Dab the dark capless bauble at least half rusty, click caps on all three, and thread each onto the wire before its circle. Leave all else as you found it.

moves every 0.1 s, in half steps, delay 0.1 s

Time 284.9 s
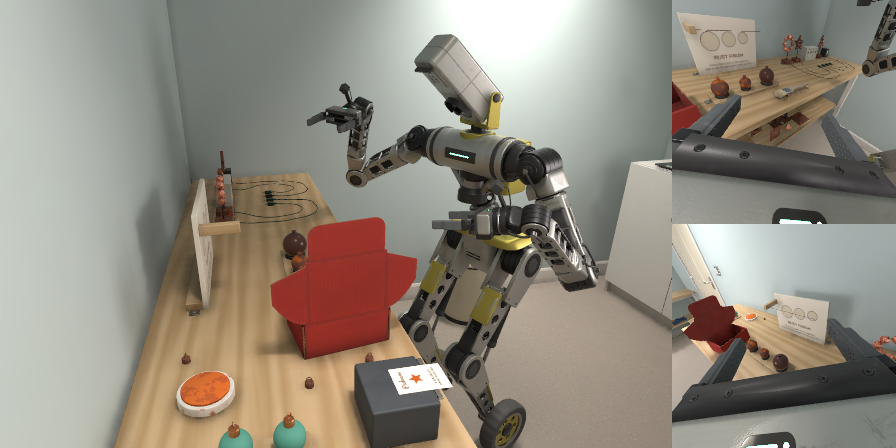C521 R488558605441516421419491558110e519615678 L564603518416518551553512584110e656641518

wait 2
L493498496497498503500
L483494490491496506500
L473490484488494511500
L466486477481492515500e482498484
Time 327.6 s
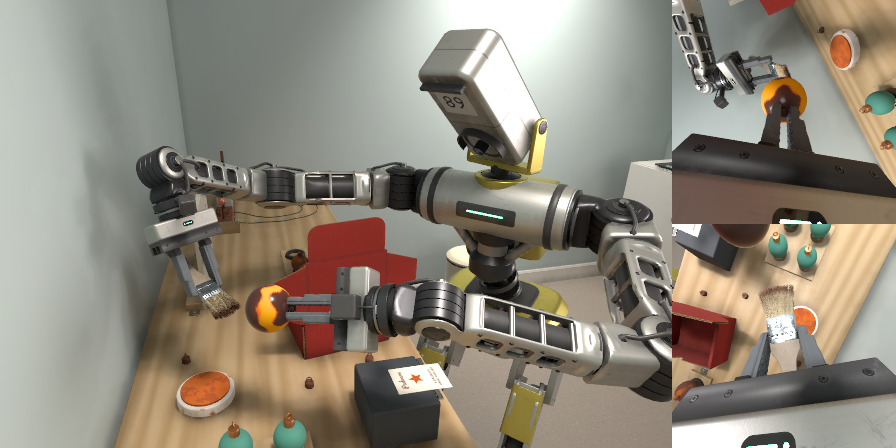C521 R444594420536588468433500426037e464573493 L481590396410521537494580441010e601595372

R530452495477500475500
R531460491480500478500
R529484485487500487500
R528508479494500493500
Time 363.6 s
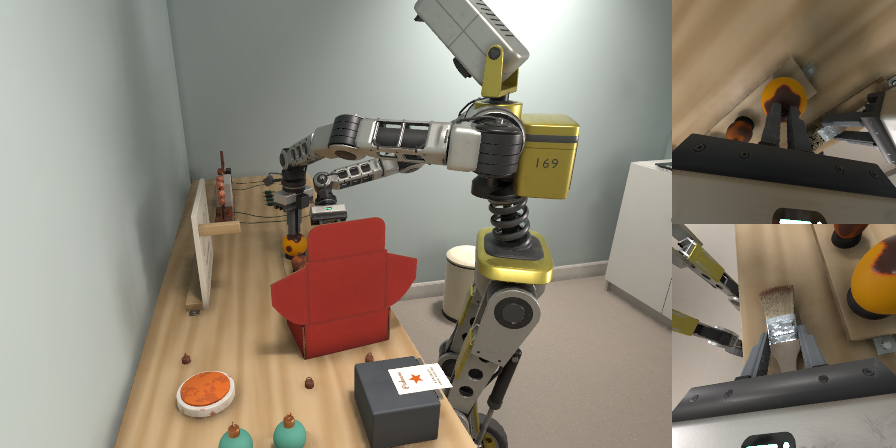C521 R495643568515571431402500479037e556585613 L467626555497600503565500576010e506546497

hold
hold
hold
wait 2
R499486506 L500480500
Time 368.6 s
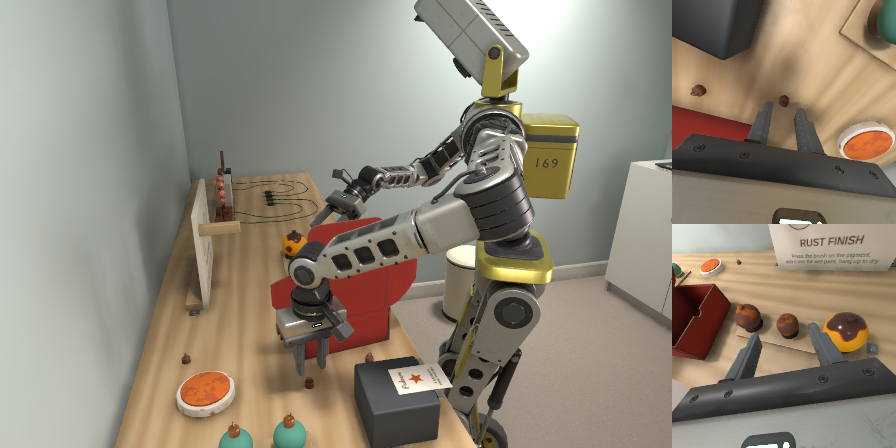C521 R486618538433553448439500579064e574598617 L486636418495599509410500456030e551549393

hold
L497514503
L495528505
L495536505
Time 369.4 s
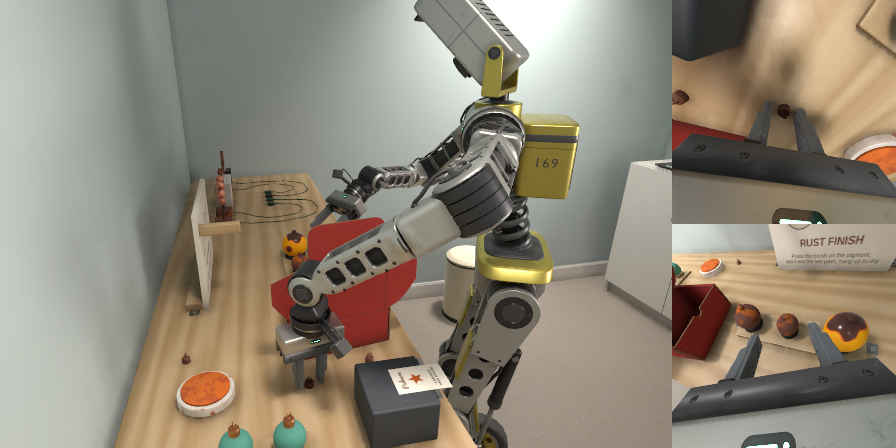C521 R486618538433553448439500579064e574598617 L485645420495599509410500457030e544549396

L500504500e500502502
Le500500502
L500500500500500500470
hold
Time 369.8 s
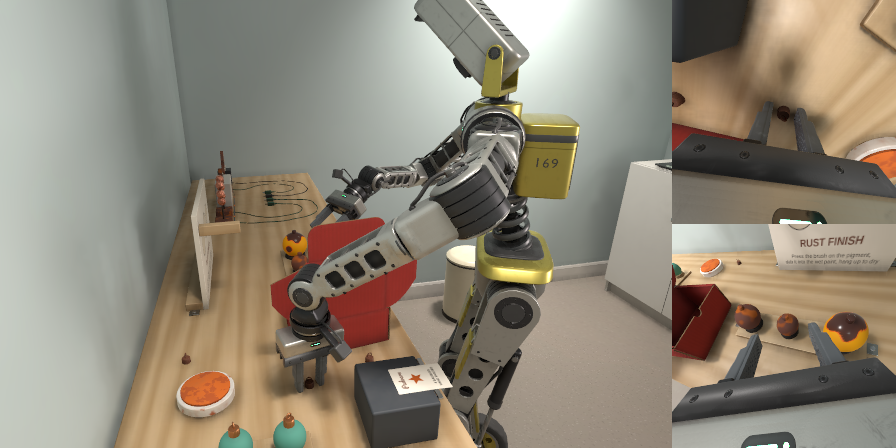C521 R486618538433553448439500579064e574598617 L485647420495599509410500457028e543550396

hold
hold
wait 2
L500482500
L498460499500504500500
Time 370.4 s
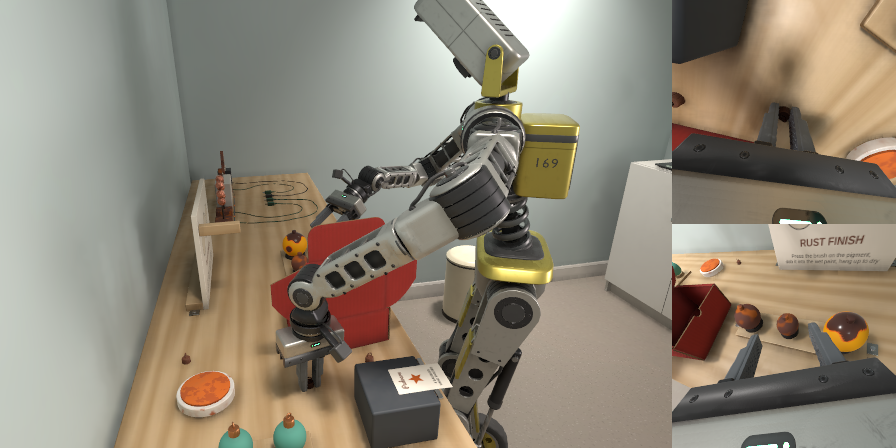C521 R486618538433553448439500579064e574598617 L485646420495599509410500457015e543550396

L490442492502514500500
L478432485502524500500
L470432478504532499500
L468438477504538499500
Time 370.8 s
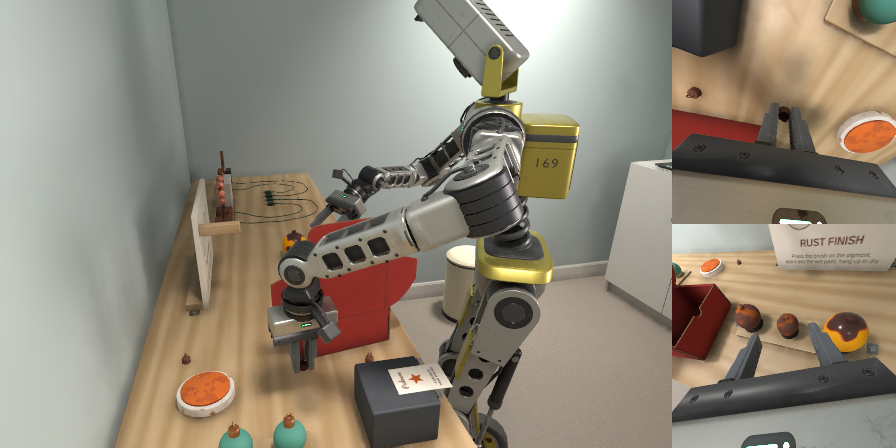C521 R486618538433553448439500579064e574598617 L482633417496599511405500469015e547549394

L468440477504538499500
L466440477504538501500
L466442486504538501500
L464442494502538501500
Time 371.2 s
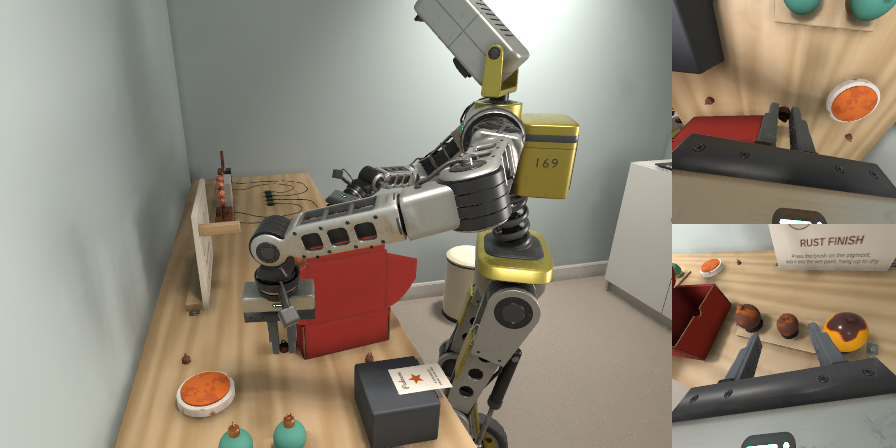C521 R486618538433553448439500579064e574598617 L475620412500599515400501497015e545548396

L459446510500538502500
L459448526499538502500
L457452543499540502500
L454454556497538503500
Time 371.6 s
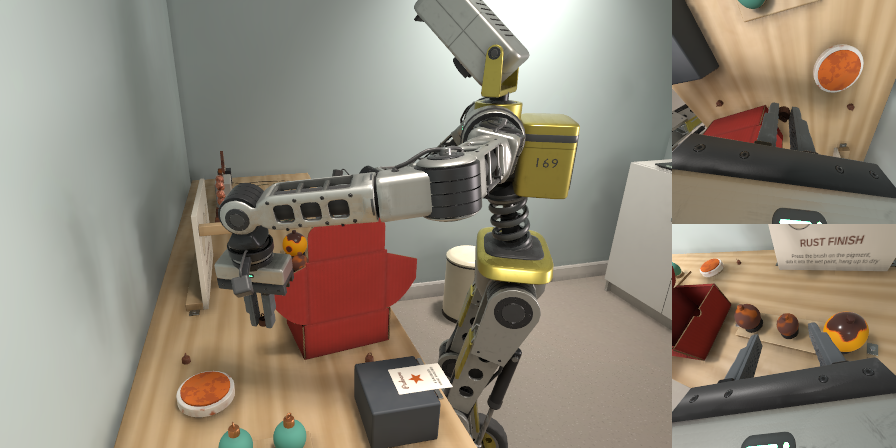C521 R486618538433553448439500579064e574598617 L465607417504599515405499530015e534544401

L452456565497538503500
L453456569497538503500
L455460570496538501500
L460466571496538501500e449476553
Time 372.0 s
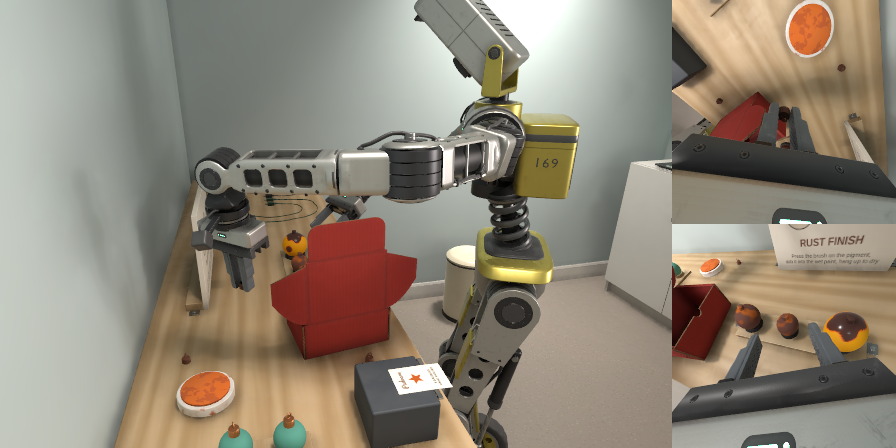C521 R486618538433553448439500579064e574598617 L456598430506599511415499553015e525542408

L471476575496538501500
L484488578499538502500
L499504581499538502500
L510518584499538502500
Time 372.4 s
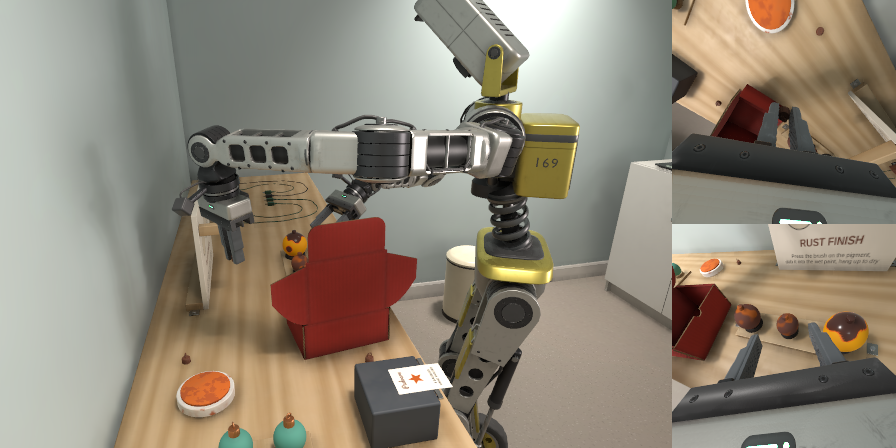C521 R486618538433553448439500579064e574598617 L450594447508599507434500575015e515538418

L521528586500538502500
L527534588500538500500
L530536590500538500500
L530536590500538500500e479502534
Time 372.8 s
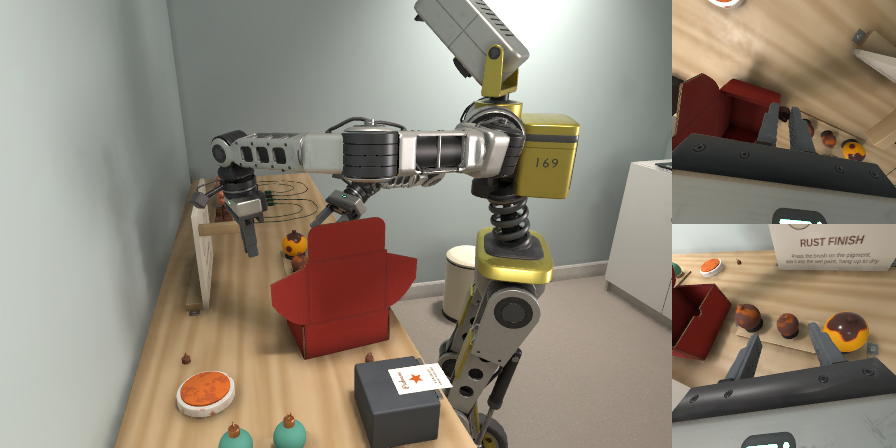C521 R486618538433553448439500579064e574598617 L456601468508600503462500592015e510540425

L530536590500538500500
L530536590500538500500
L530536590500538500500
L530534590500538500500
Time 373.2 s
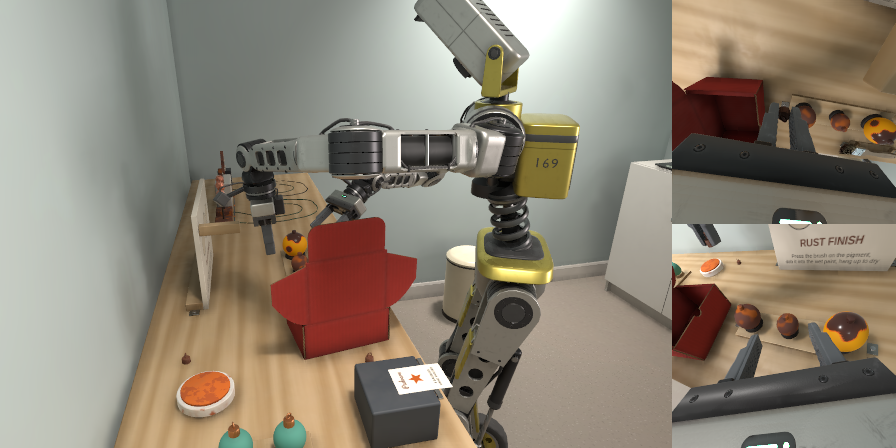C521 R486618538433553448439500579064e574598617 L462608485509600501487501599015e506540432

L530536590500538500500
L529536588502538500500
L529536588502538500500
L529536588500538500500
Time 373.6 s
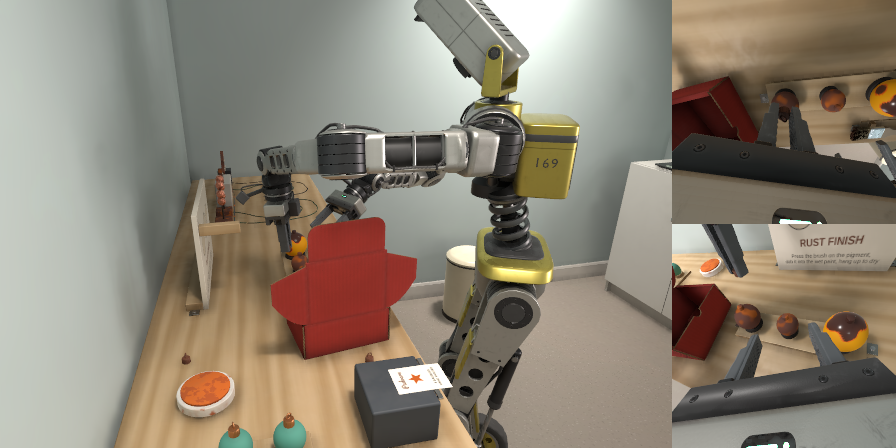C521 R486618538433553448439500579064e574598617 L468616505509600498516500599015e501544445

L529534586500536498500
L527532580500534498500
L521524561500526500500
L514516540502516500500
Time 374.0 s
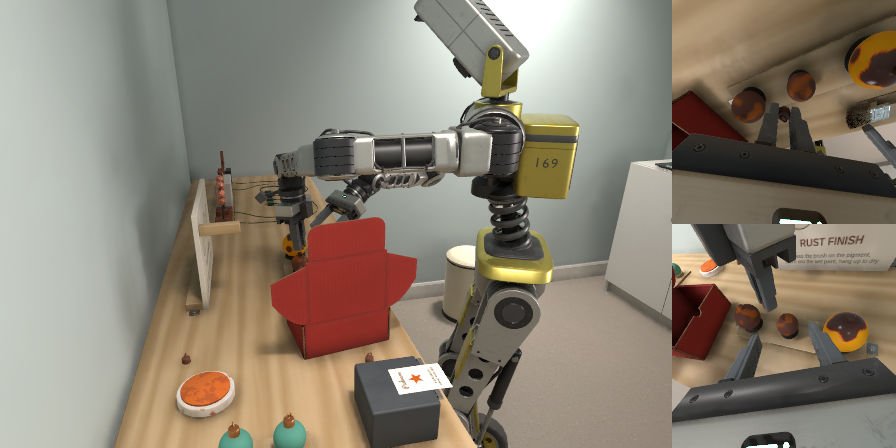C521 R486618538433553448439500579064e574598617 L475623523509599495541501591015e499549461

L507508519502508500500
hold
hold
L500500500
L498500500
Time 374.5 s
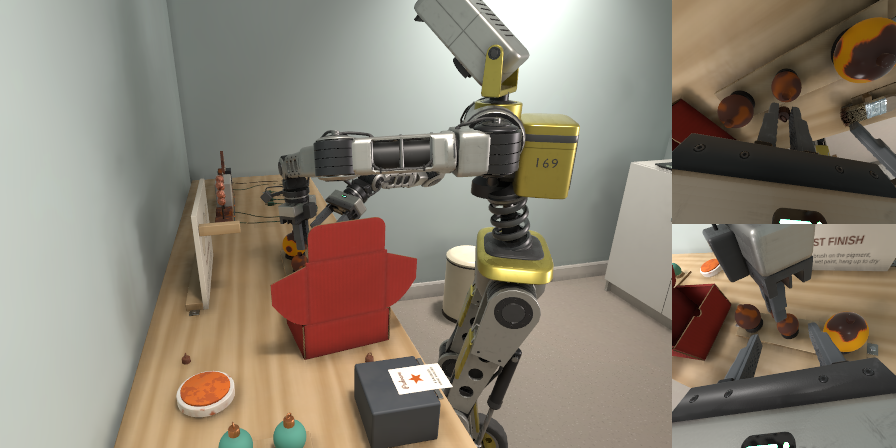C521 R486618538433553448439500579064e574598617 L476625527509599495546500589015e499551466

L493506504
L487510507
L485512508
L489514507
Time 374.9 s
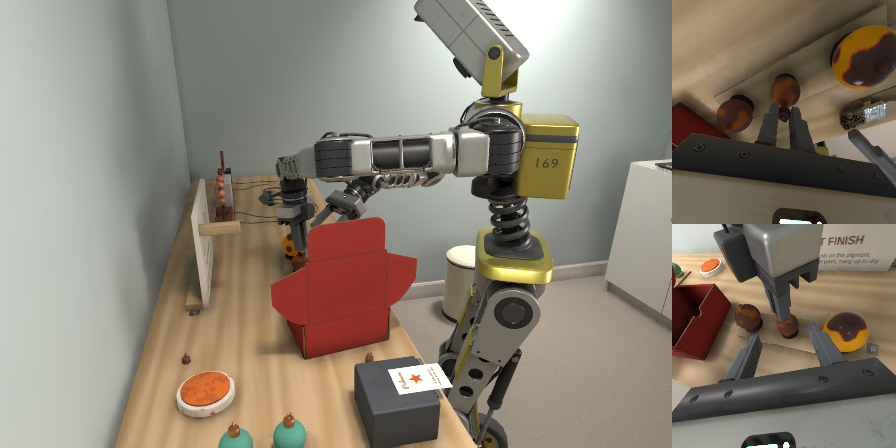C521 R486618538433553448439500579064e574598617 L473627528509599495546500589015e499552468

L495514503
L498512500
L500512500
L500514500
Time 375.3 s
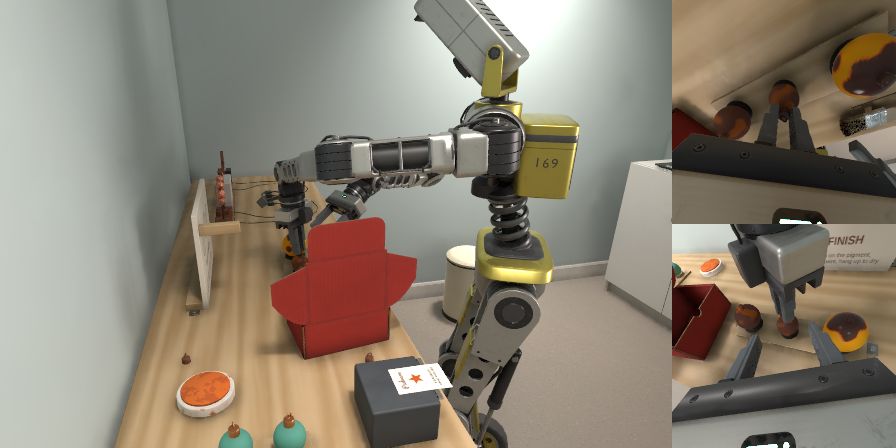C521 R486618538433553448439500579064e574598617 L473629528509599495546500589015e499553469

L500516500
L500516498
L502520500
L502524500
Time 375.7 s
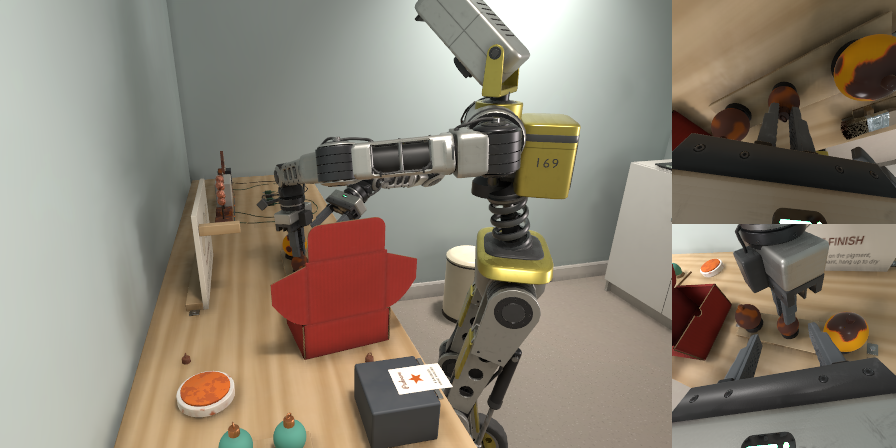C521 R486618538433553448439500579064e574598617 L472631528509600496546500589015e499554470

L502526500
L502524500
L502514500
L502504500
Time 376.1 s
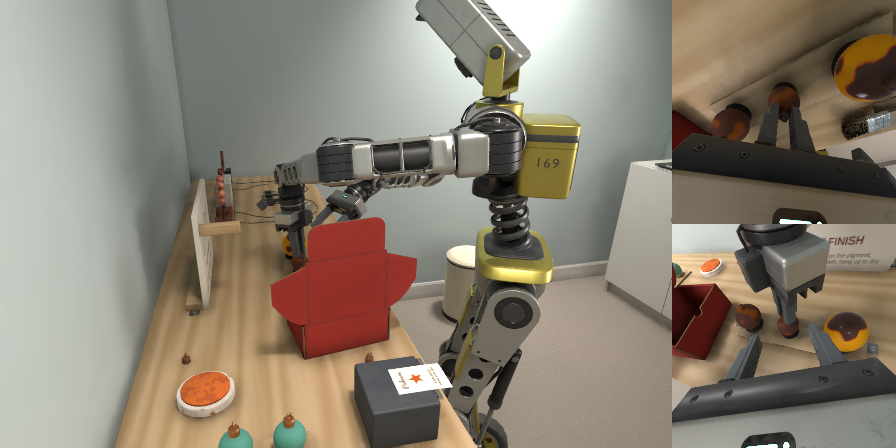C521 R486618538433553448439500579064e574598617 L472631528509599495546500589015e499555470

L502500500
hold
hold
hold
L500500500500500498520
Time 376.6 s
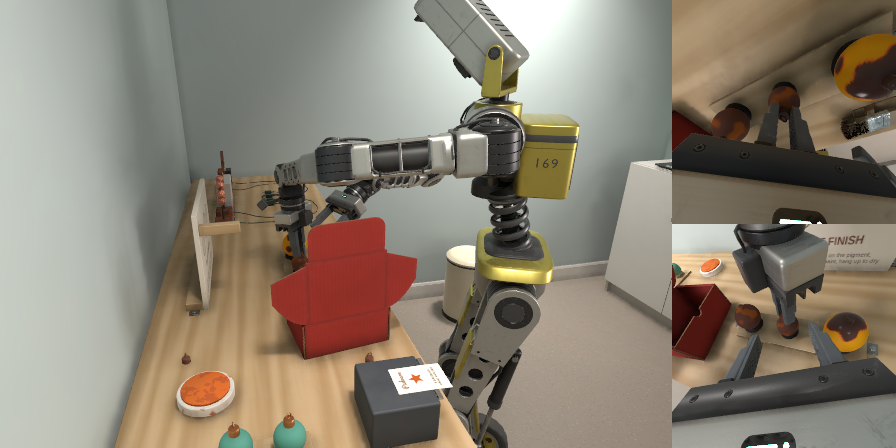C521 R486618538433553448439500579064e574598617 L473631528509600495546500589015e499554470

hold
hold
hold
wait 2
L500482500
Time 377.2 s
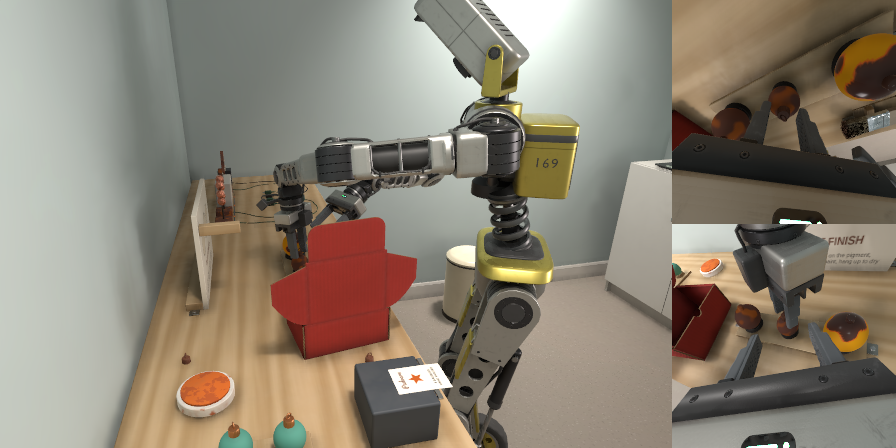C521 R486618538433553448439500579064e574598617 L473631528510599495546500589035e499555470

L499462496
L491446478500492502500e497462470
L483442455500480502500e497456451
L476452428500470500500
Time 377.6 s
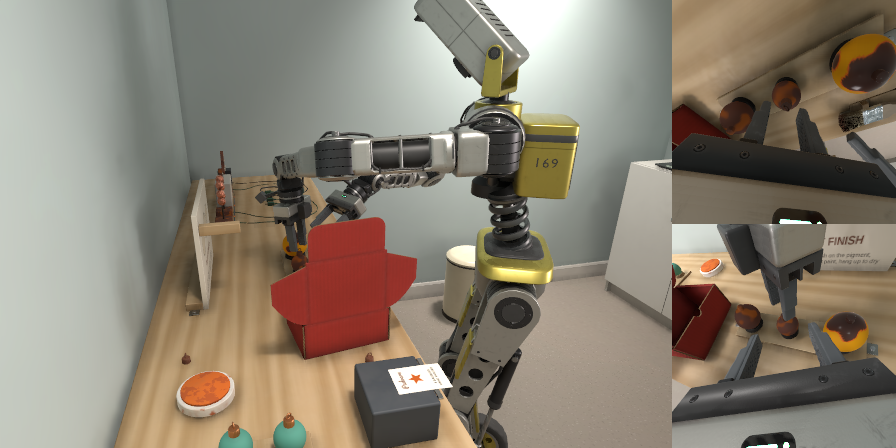C521 R486618538433553448439500579064e574598617 L472624526509599495544500590035e499550467

L472468410500466500497
L468476403500462500500
L468476401500462500500
L468476403500462500500
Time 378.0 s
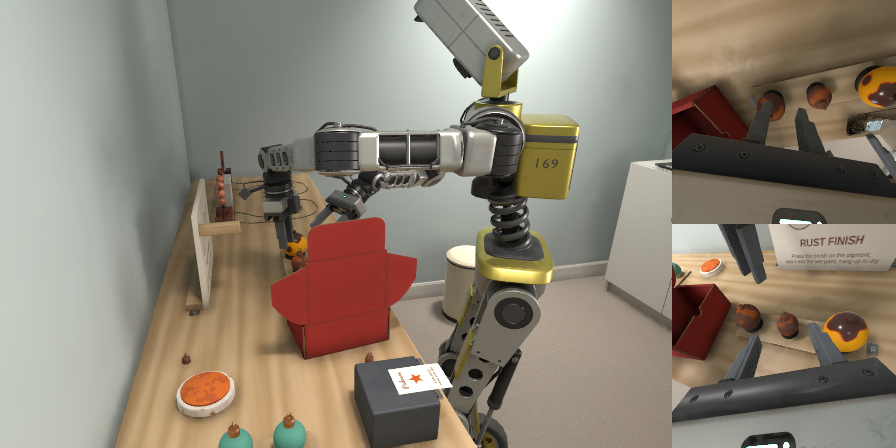C521 R486618538433553448439500579064e574598617 L466615508509600498520500598032e500544451

L470476402500462500500
L470476402500462500500
L468476403500462500497
L468478403500462498497
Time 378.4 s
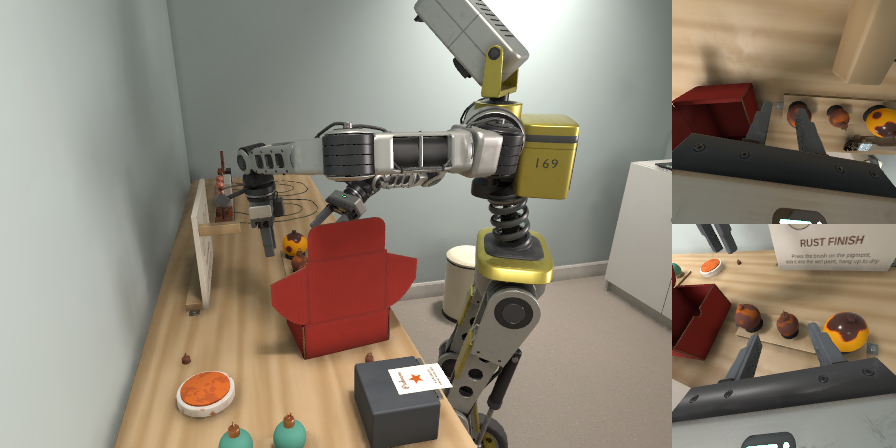C521 R486618538433553448439500579064e574598617 L458609484509600502488499599031e506542433

L468476403500462498500
L468476403500462498500
L468476403500462498500
L473480404501462498500
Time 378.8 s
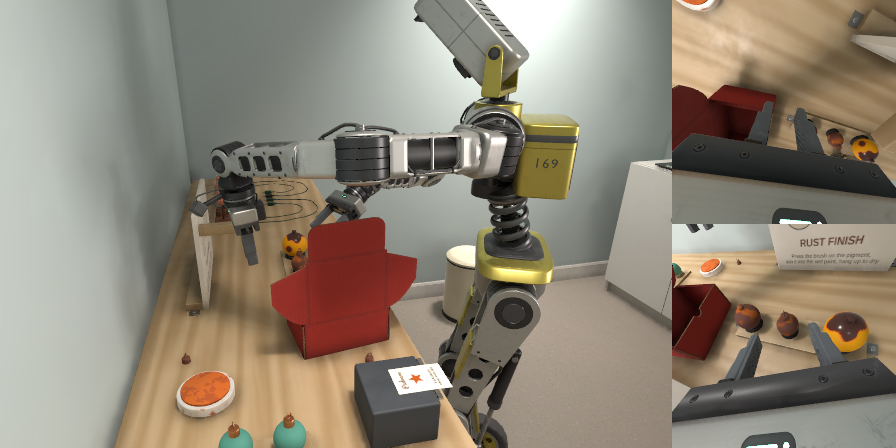C521 R486618538433553448439500579064e574598617 L451604463510599505460499591029e510541426

L480484406501462498500
L493494411503462497500e520498473
L507504416505462497500e521496468
L524514422507464496500e532504455
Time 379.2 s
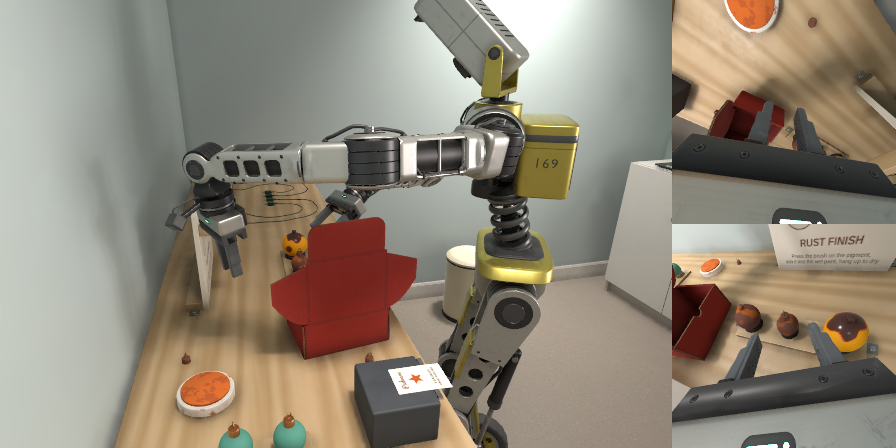C521 R486618538433553448439500579064e574598617 L448601445510599510438499578029e512541422

L538524429509464496500e543512447
L550534433511464493500e550518445
L554538435513466493500
L558538441513466493500
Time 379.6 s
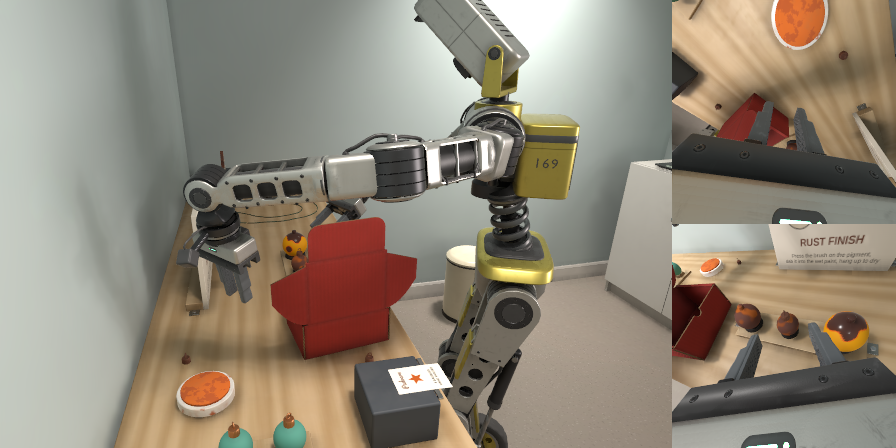C521 R486618538433553448439500579064e574598617 L456606429510598519418497558029e522544411

L560540442512464491500
L565540454510464491500
L571540469506464492500
L576540492501464494500
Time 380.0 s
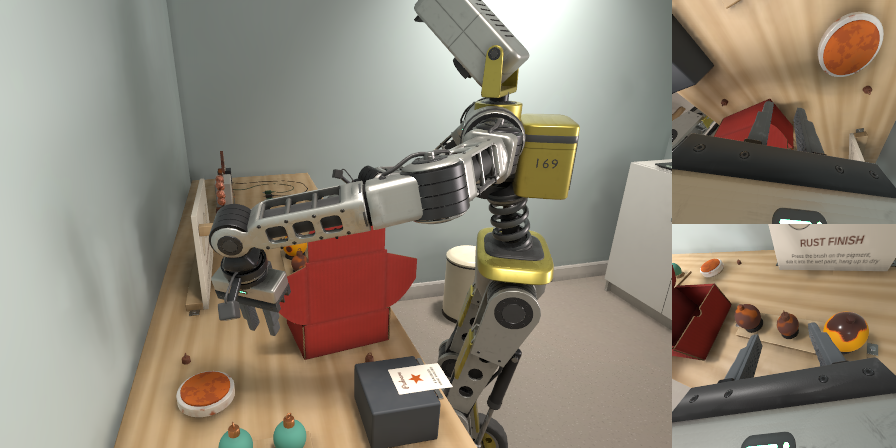C521 R486618538433553448439500579064e574598617 L469615417509595530406498534029e535547401

L579540512497464495500
L584540531493464496500
L586538543489462497500
L586536551489462498500
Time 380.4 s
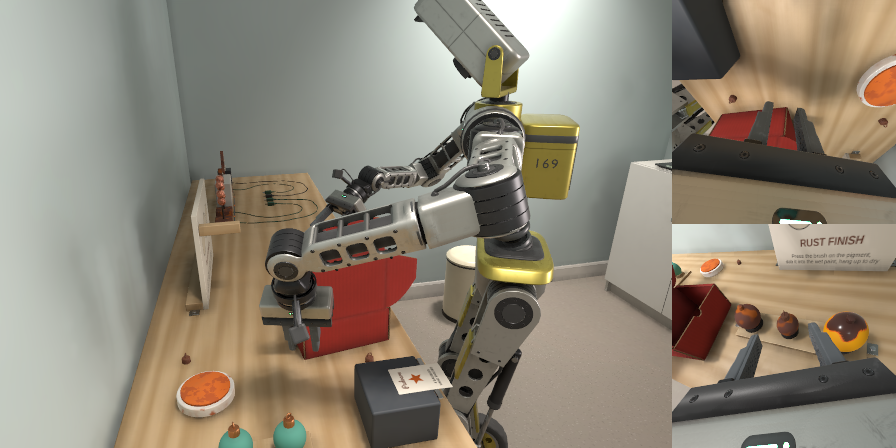C521 R486618538433553448439500579064e574598617 L489625419503596529400502503029e556549392

L585536554490464500500
L582536552492466500500
Re500498500 L578532549492468500500e544496496
L560524537494474501500
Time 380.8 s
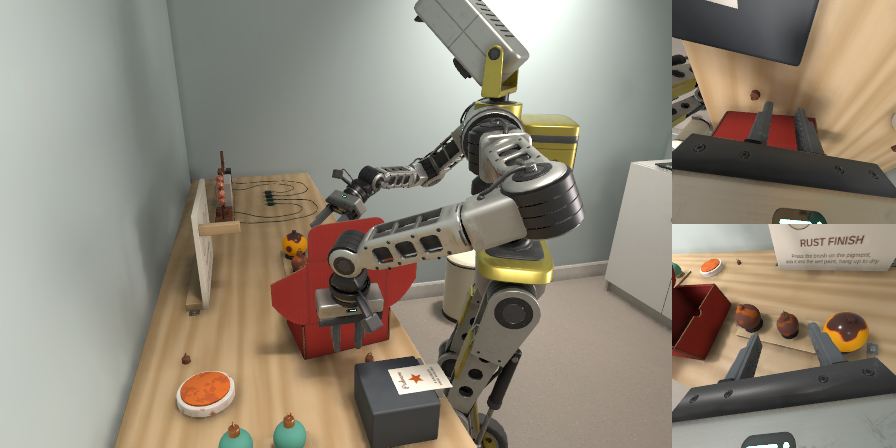C521 R486618538433553448439500579064e574598617 L505632429497597522402501479029e566547390

L539516526498482500500
L522508513500490500500
hold
hold
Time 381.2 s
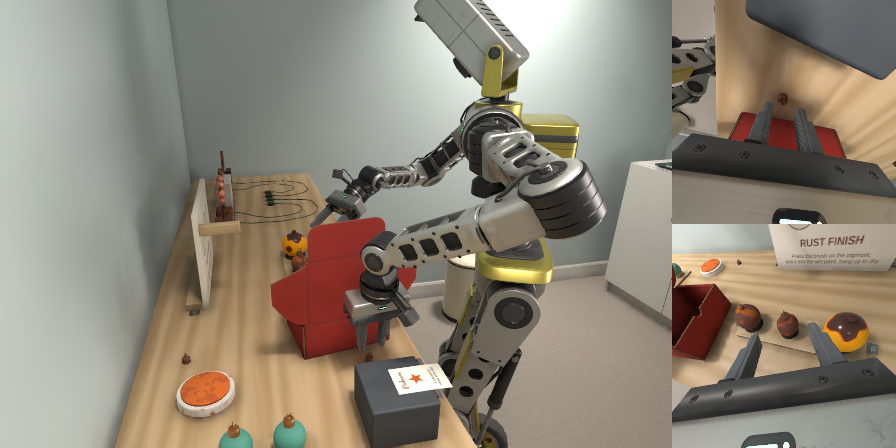C521 R486618538433553448439500579064e574598617 L514636435493598519406500465029e571547390

hold
hold
L499514502
L498528507
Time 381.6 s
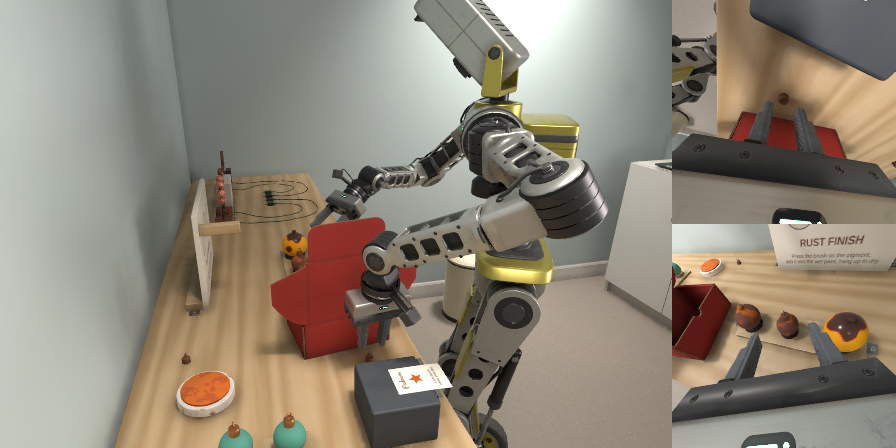C521 R486618538433553448439500579064e574598617 L514636435492598519406500465029e571547390

L498538507
L499538506
L499532504
L500524502
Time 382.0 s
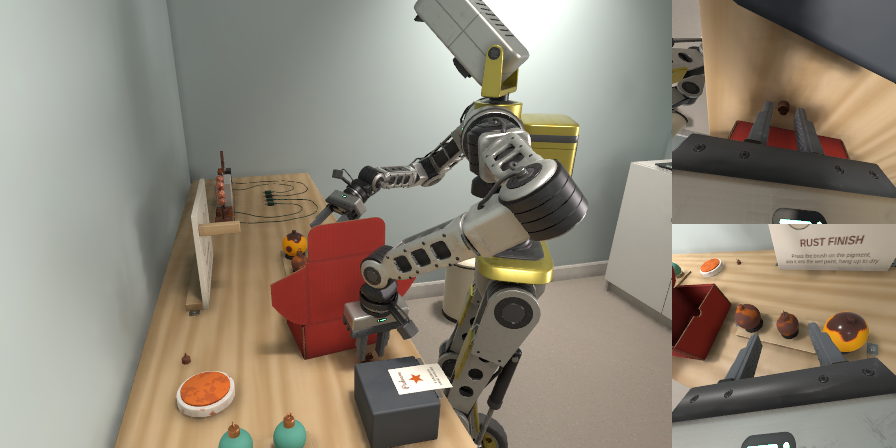C521 R486618538433553448439500579064e574598617 L514644437493598519406500465029e565547390

L500514500
hold
hold
L500500500500500498470
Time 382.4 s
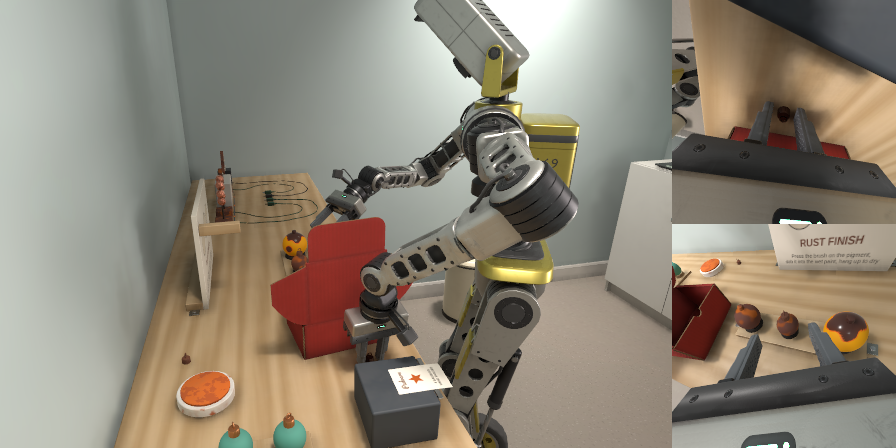C521 R486618538433553448439500579064e574598617 L514646437493598519406500465029e562548391

hold
hold
hold
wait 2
L498480500
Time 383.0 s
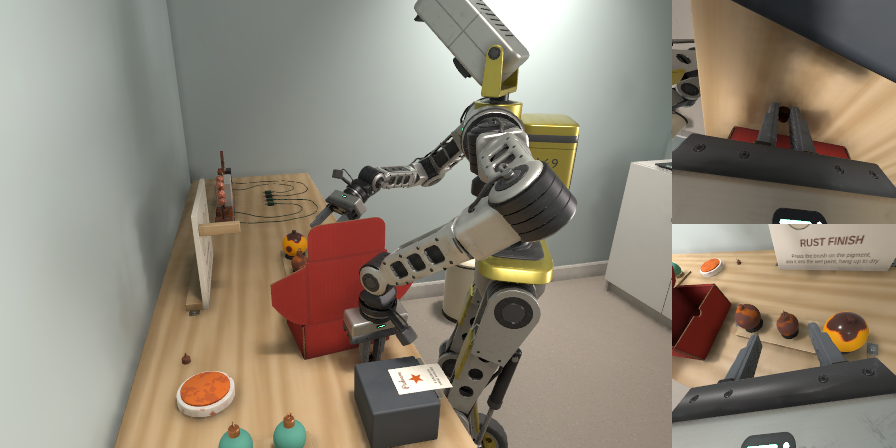C521 R486618538433553448439500579064e574598617 L514646437494598519406501465015e562548391

L495462495500502500500
L479452480500514500500
L458452461500526500500
L442456448500534500500
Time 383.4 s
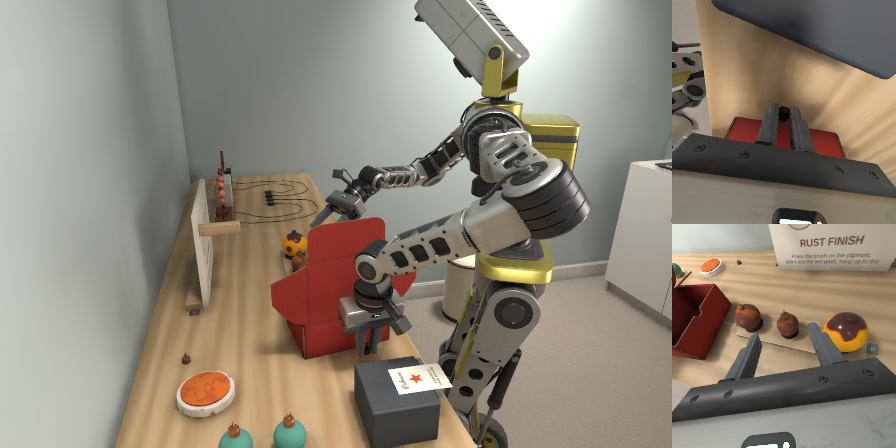C521 R486618538433553448439500579064e574598617 L511638434495598519404500472015e566547390

L437462443501536498500
L435466442501538498500
L433468442502540500500
L433468442502540501500
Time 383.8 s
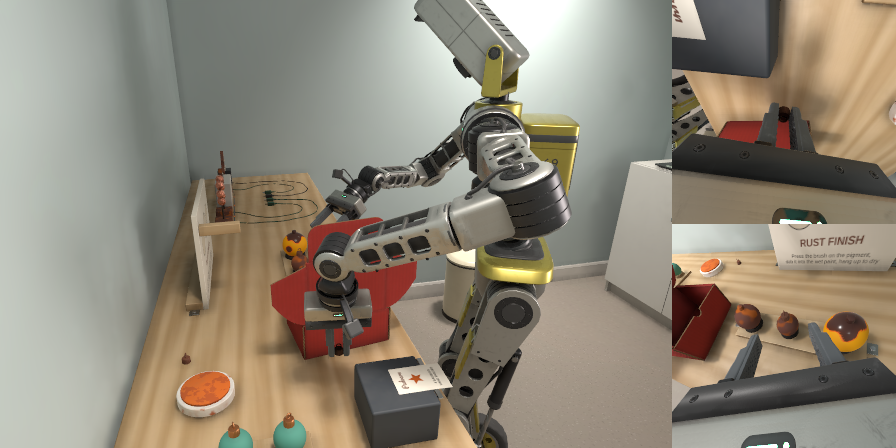C521 R486618538433553448439500579064e574598617 L497630421502598521400502499015e561548391

L435468442504538501500
L437466443504538499500
L436466448502538501500
L440466463502538501500
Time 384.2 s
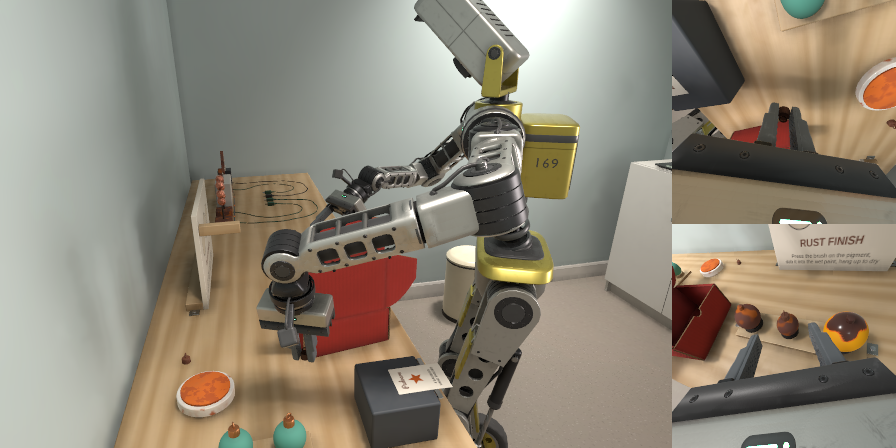C521 R486618538433553448439500579064e574598617 L483622409508597523404501528015e549548394

L443464479502538501500
Re500500500 L449462502499540504500e443488530
L452460524498540507500
L457458543498538507500
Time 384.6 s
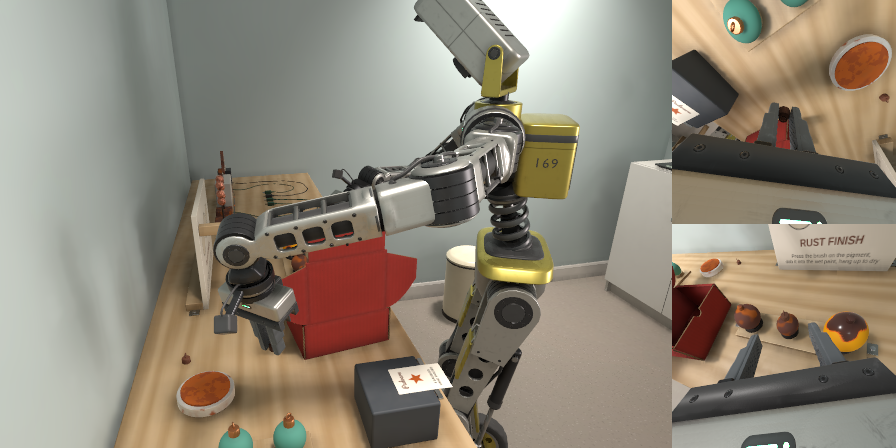C521 R486618538433553448439500579064e574598617 L471614407512597521416499555015e536547400

L462460556497536505500
L464458562497538505500
L464458564497538503500
L463456567497538503500
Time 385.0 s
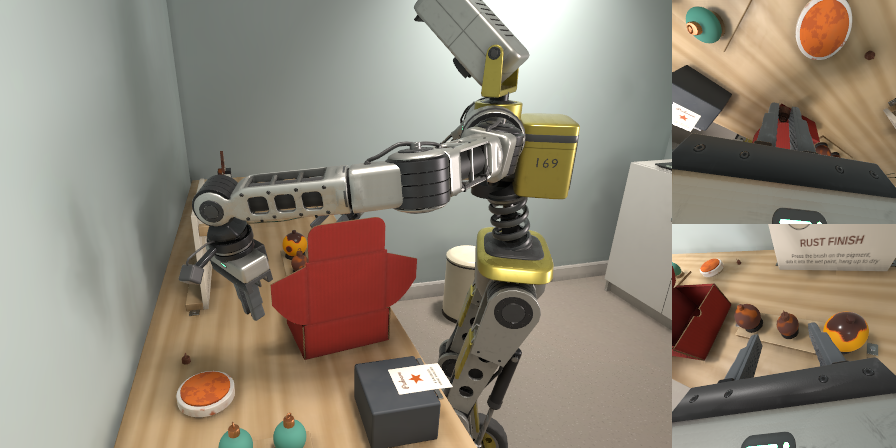C521 R486618538433553448439500579064e574598617 L462605419514598515435497576015e527545406

L463458567497538503500
L464458566497538503500
L464458564497536503500
L468462565499536502500
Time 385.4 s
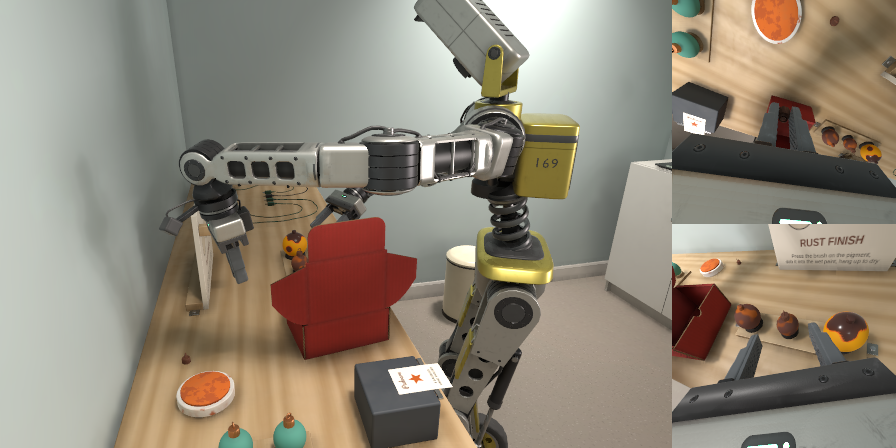C521 R486618538433553448439500579064e574598617 L454595434516598508460499592015e518541415

L475470566498538500500
L487484565498538500500
L499496564499538502500
L513512563500538502500
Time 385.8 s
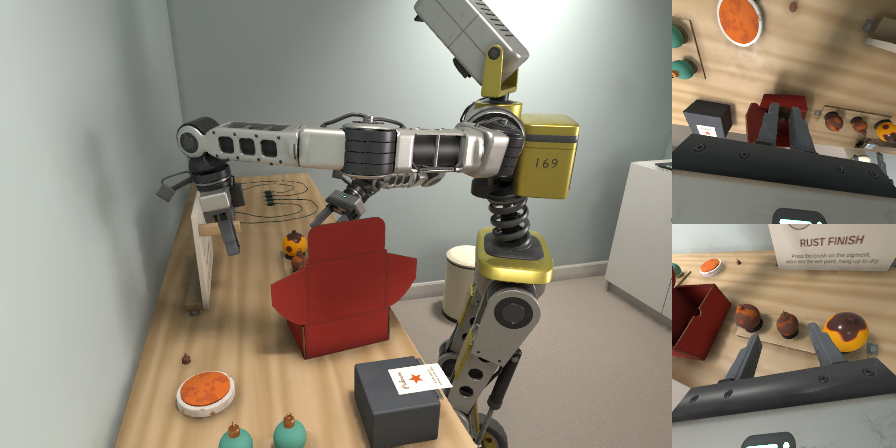C521 R486618538433553448439500579064e574598617 L450590448516599502487500599015e510538425

L523524562500538502500
L531534562500538500500
L536540563500538500500e499506502
L540542564500538500500e494506508
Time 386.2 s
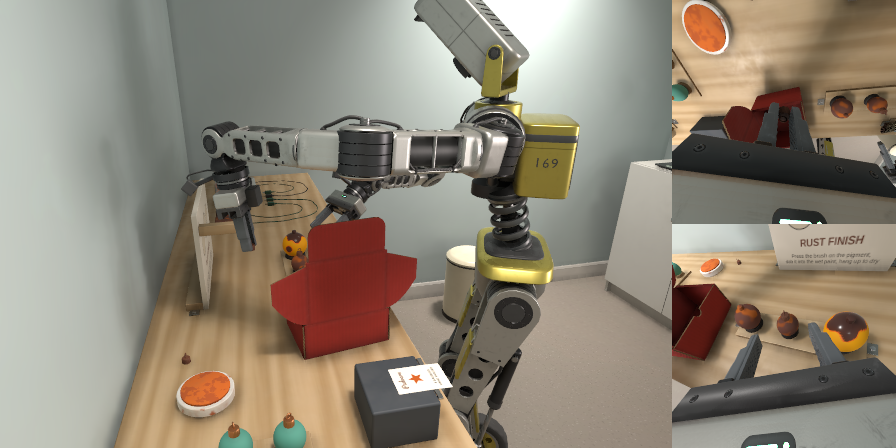C521 R486618538433553448439500579064e574598617 L455596462515599497517500599015e509539427

L540542562500538500500e494506510
L540542562500538500500e491510514
L538542563500538498500
L538542563498538499500
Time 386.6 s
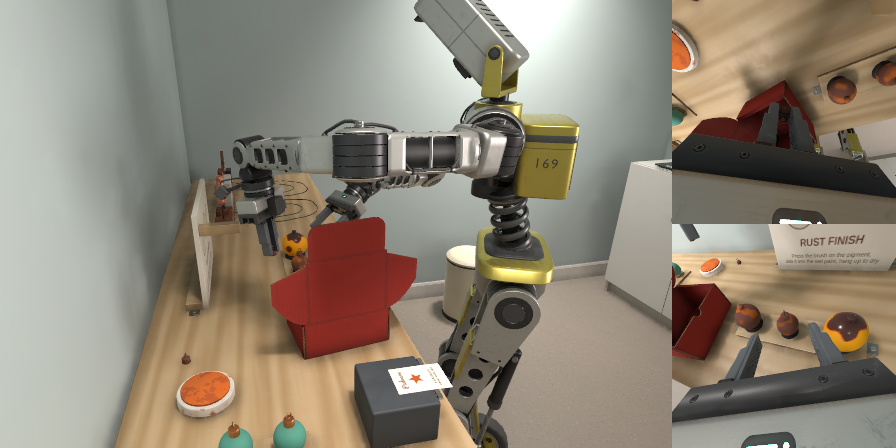C521 R486618538433553448439500579064e574598617 L465606477513599492548501588015e507541430

L540540562498538499500
L540540562500538498500
L540542562499538496500
L537540561499536496500
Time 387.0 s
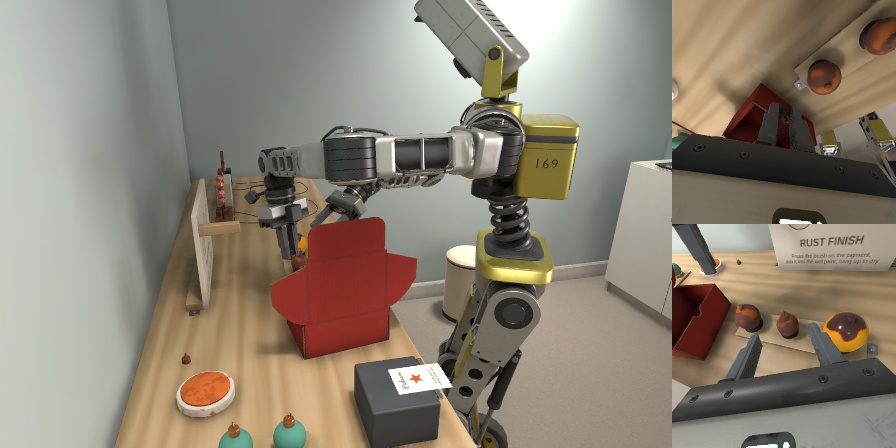C521 R486618538433553448439500579064e574598617 L473614489512598487569501573015e504544436

L534536558499534496500
L527528543500526498500
L517518529500516498500
L510508514500508498500
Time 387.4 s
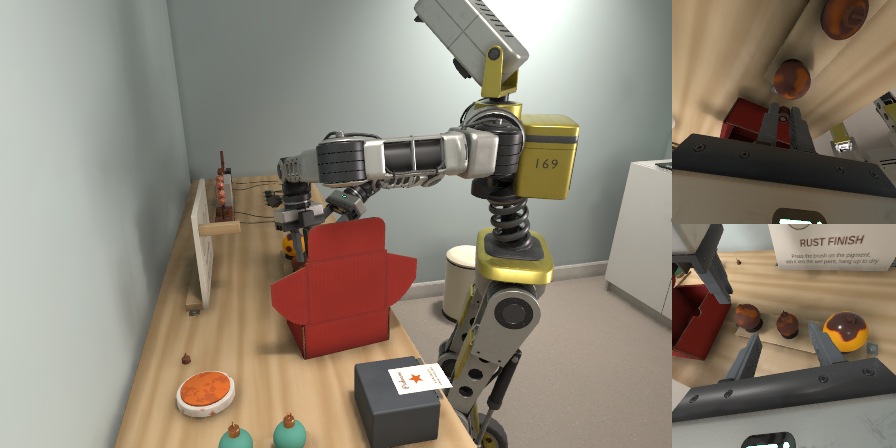C521 R486618538433553448439500579064e574598617 L480622501511598483584500555015e501548446

L503504503
hold
hold
L494504508
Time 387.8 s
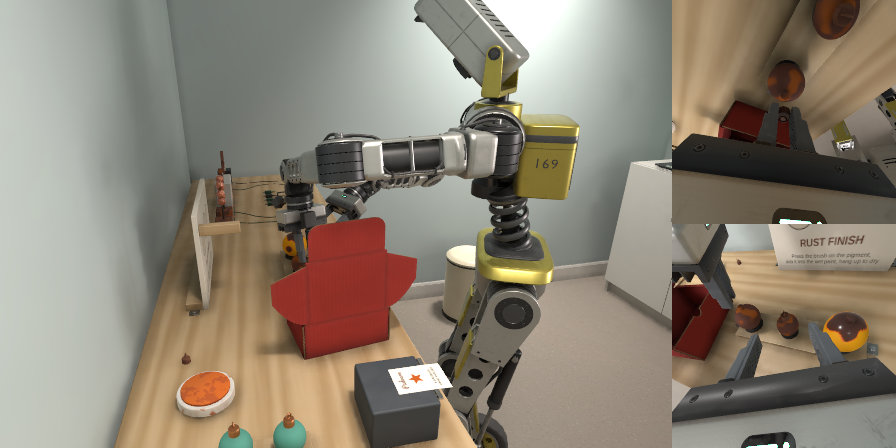C521 R486618538433553448439500579064e574598617 L480622501511598483584500554015e501548447

L489510515
L489512515
L492512510
L497512505
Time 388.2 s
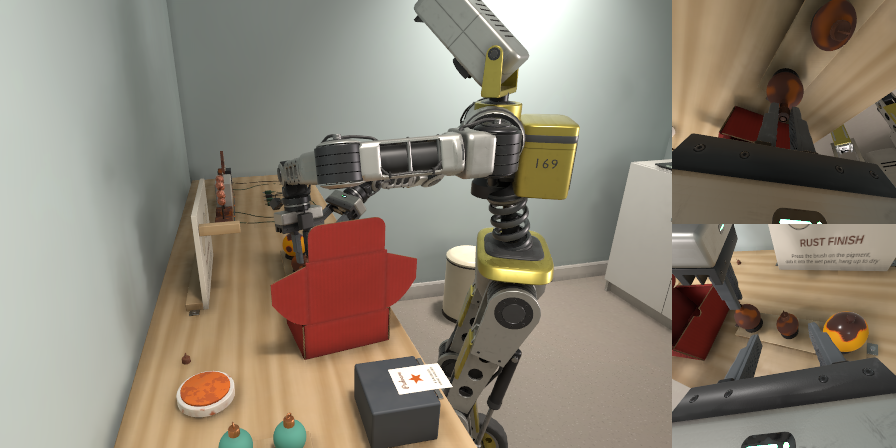C521 R486618538433553448439500579064e574598617 L478624504511598483584500554015e500550450

L500514500
L500514498
L500514500
L500514500
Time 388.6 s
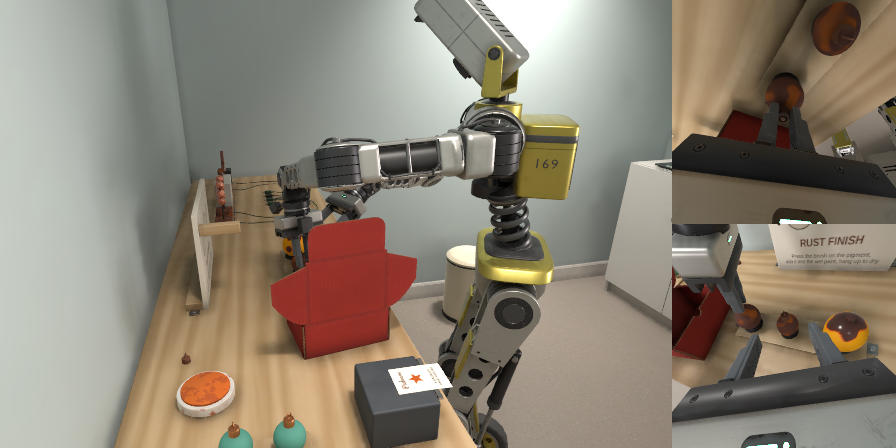C521 R486618538433553448439500579064e574598617 L478627504511598483584500554015e500551451

L500516500
L500520498
L500526498
hold
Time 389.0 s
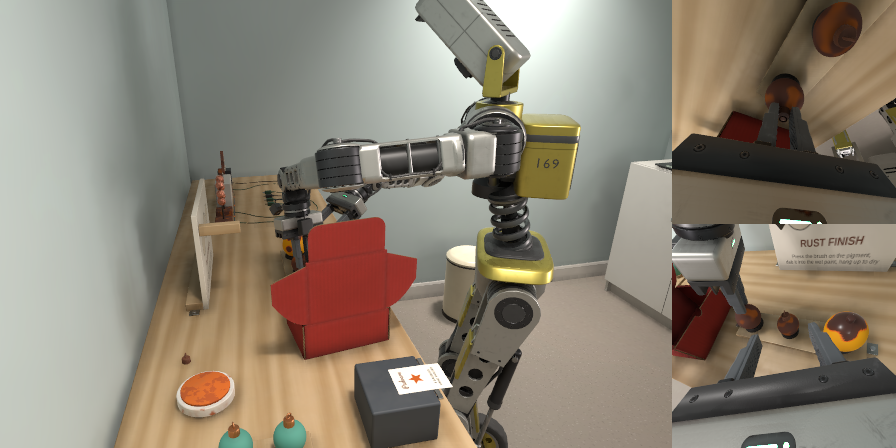C521 R487618538433553448439500579064e574598617 L478628504511598483584500554015e500552451

hold
L500514500
L500504500
L500502500
hold
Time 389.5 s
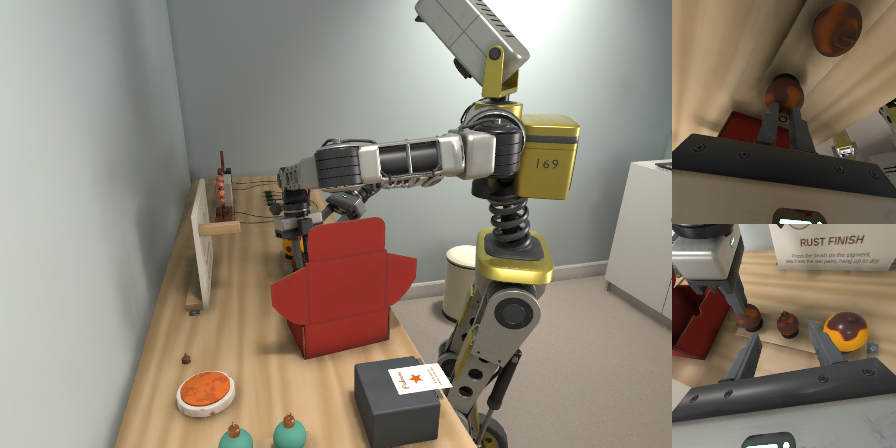C521 R486618538433553448439500579064e574598617 L478628504511598483584500554015e500552451

hold
hold
L500502500500500500520
hold
